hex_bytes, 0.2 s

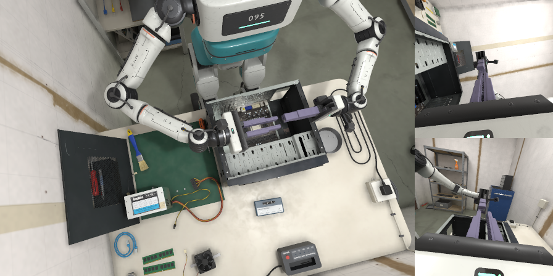R 213 761 224, 96 14 25, 25 0 -97, 18. L 254 759 243, -96 -14 -25, 13 -99 3, 2. Base. Camera 1802, -1 97 22, 100 1 0

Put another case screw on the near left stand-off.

81180084F800800800DCA800800800800800800FFE800800800
